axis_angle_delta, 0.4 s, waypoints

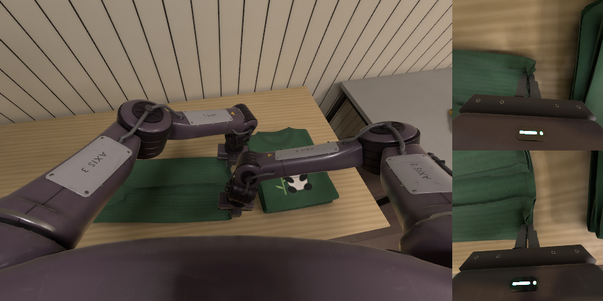R 309 -21 25, 0 12 -99, 0 -99 -12, 3. L 497 -13 26, 0 13 -99, -1 -99 -13, 4. Base. Head 0 58. Camera 126 -1 735, 53 0 -85, 0 -100 0

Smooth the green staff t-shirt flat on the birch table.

right position: 0.0 -0.4 -0.5; rotation: -0.69 -0.63 -0.37 0.2; gripper: 0.0
left position: 0.1 -0.5 -0.4; rotation: -0.56 -0.83 0.10 0.1; gripper: 0.7
base: 0.0 0.0 0.0
head: -0.1 -0.1
